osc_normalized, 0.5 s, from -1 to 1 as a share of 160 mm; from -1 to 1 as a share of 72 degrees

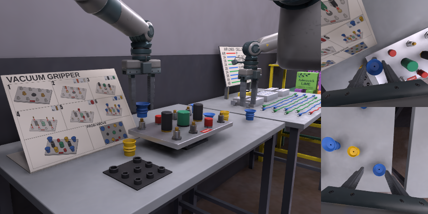R 424 -428 88, 0 0 -100, -14 -99 0, 80. L 549 167 141, 0 0 -100, -29 -96 0, 56. Base. Camera -118 797 340, 66 -72 -21, -74 -68 0

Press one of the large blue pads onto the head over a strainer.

[-0.020, -0.070, -0.062, 0.000, 0.000, 0.000, -0.26, 0.000, 0.000, 0.000, 0.000, 0.000, 0.000, 0.27, 0.000, 0.000, 0.000]
